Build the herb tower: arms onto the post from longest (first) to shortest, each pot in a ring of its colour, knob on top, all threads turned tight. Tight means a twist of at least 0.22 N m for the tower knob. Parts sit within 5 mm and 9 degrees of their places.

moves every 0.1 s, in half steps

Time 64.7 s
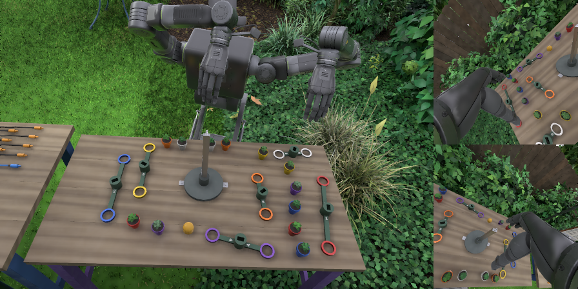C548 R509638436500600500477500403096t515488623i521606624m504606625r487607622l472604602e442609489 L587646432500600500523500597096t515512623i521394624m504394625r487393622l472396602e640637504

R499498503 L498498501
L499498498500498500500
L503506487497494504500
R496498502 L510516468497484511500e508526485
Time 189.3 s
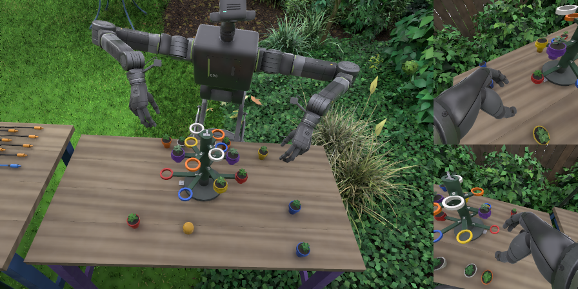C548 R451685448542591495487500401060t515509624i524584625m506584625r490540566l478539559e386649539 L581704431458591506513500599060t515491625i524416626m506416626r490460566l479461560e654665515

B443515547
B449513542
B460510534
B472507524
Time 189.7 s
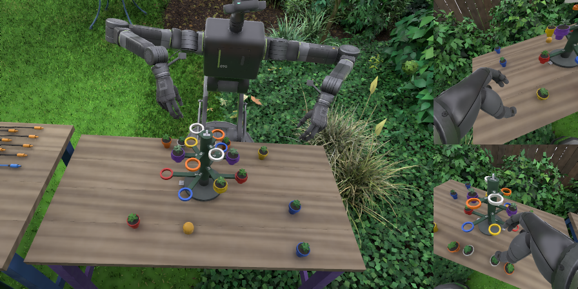C548 R476684463542591500501500400060t515509624i524584625m506584625r490540566l478539559e399649543 L607704463457590499499500600060t515491625i524416626m506416626r490460566l479461560e667665552

B488503511
hold
hold
hold
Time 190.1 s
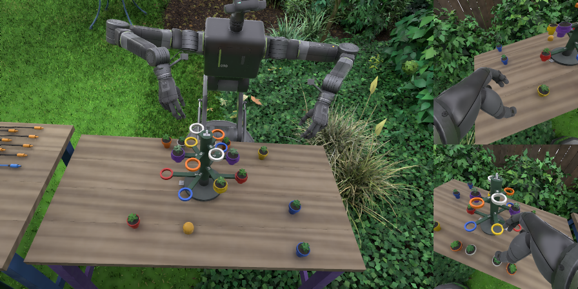C548 R477685462542591501501501400060t515509624i524584625m506584625r490540566l478539559e400649543 L607705464458591500498499600060t515491625i524416626m506416626r490460566l479461560e668664557

hold
hold
hold
hold
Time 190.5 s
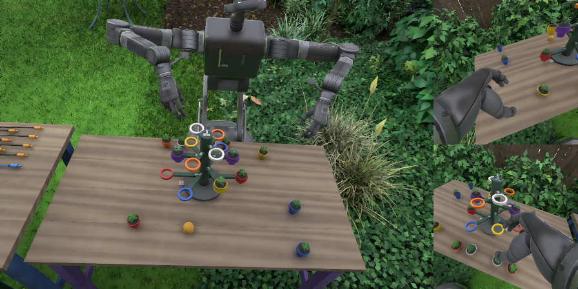C548 R477685463542591501502500400060t515509624i524584625m506584625r490540566l478539559e400649543 L608704465458591499498500600060t515491625i524416626m506416626r490460566l479461560e668665558

hold
R517504507500498500500
R539510514499494503500
R566518520500490504500
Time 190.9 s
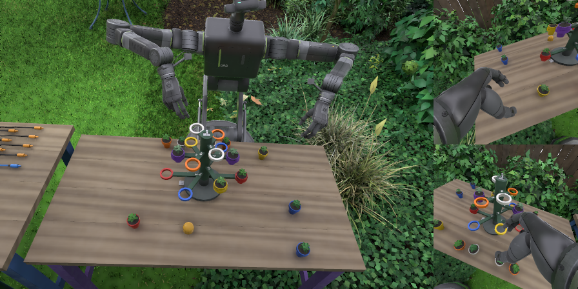C548 R481686465541591502504500400060t515509624i524584625m506584625r490540566l478539559e401648542 L608705465458591500498500600060t515491625i524416626m506416626r490460566l479461560e668665557

R583524522500488504500
R598532524500486504500e540460441
R604534523499484507500
R608536521499482507500
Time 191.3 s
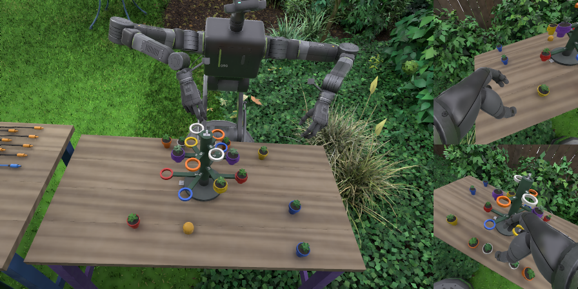C548 R500692469537593505513500401060t515509624i524584625m506584625r490540566l478539559e408641531 L608705465458591500498500600060t515491625i524416626m506416626r490460566l479461560e668665557

R608536517497482508500
R609536511497482508500
R609538507497482508500e588478414
R606538501498482505500e596486419
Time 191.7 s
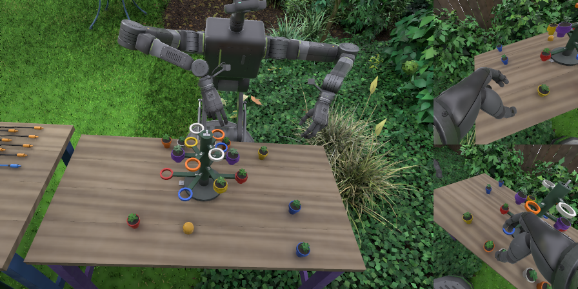C548 R521700471531595508525500403060t515509624i524584625m506584625r490540566l478539559e423636515 L608705465458591500498500600060t515491625i524416626m506416626r490460566l479461560e668665557

R606540497496480506500e600494424
R605540489496480506500e603502429
R604540483496482506500
R603542476496482506500
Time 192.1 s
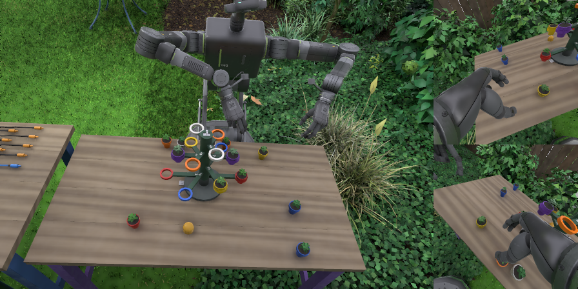C548 R541708468525596511537501407060t515509624i524584625m506584625r490540566l478539559e443636501 L608705465458591499498500600060t515491625i524416626m506416626r490460566l479461560e668664558

R601544473496482506500
R599544469496482506500
R594546469496484506500
R586548471496486505500e596534473
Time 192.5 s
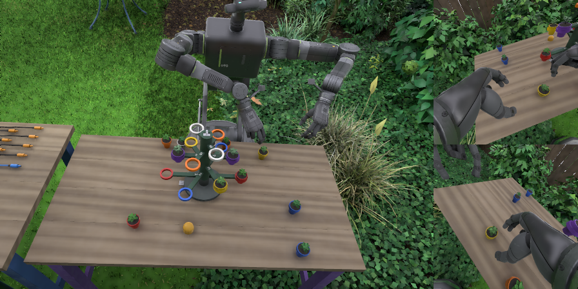C548 R560718463519597512548501412060t515509624i524584625m506584625r490540566l478539559e463642492 L608705465458591500498500600060t515491625i524416626m506416626r490460566l479461560e668664558

R575548475495490503500
R553542481
R532532488
R513518495500500500500
